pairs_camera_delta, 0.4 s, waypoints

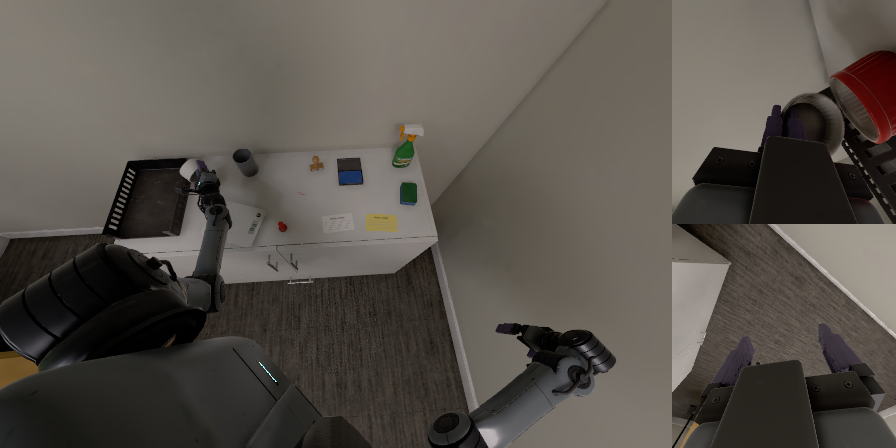R 563 365 699, 0 38 92, 75 61 -25, 94. L -542 -233 892, -49 -77 40, -59 63 51, 11. Camera 857, 0 -38 -92

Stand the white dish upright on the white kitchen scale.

R: position x=+0 y=+1 z=+0 rotation rx=+0.0 ry=+0.0 rz=+0.1 | L: position x=-1 y=-5 z=-13 rotation rx=-8.5 ry=+11.3 rz=-8.1 grip=-11
